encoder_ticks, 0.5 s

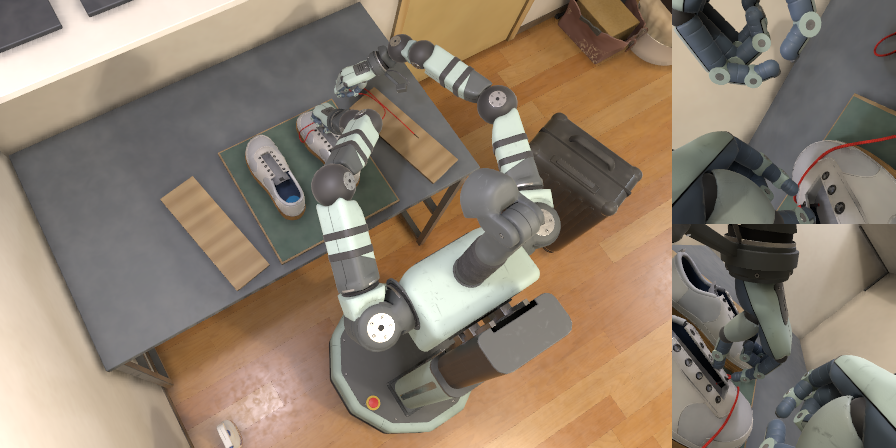R joints 101 24 66 51 24 -52 -100, 647 -88 917, 4 30 -95, 27 91 30, 0, tips 15 31 90, 16 48 92, 6 36 63, -8 34 56. L joints 115 -8 53 71 58 7 -14, 618 -5 872, 8 15 -99, -100 3 -8, 6, tips 12 -26 104, 13 -52 106, 5 -37 62, -8 -34 56. Torso joints 640. Base. Camera -35 455 2260, 26 -23 -94, -52 -85 6
3199,2324,2804,2628,2321,1460,908,0,15,31,90,16,48,92,6,36,63,-8,34,56,3352,1959,2654,2850,2713,2123,1891,6,12,-26,104,13,-52,106,5,-37,62,-8,-34,56,640,0,0,2048

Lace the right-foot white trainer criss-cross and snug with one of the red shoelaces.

3200,2324,2804,2628,2321,1461,908,0,15,31,90,16,48,91,6,36,63,-8,34,55,3367,1978,2661,2856,2702,2101,1870,6,13,-26,105,12,-52,106,5,-37,62,-8,-34,55,640,0,0,2048
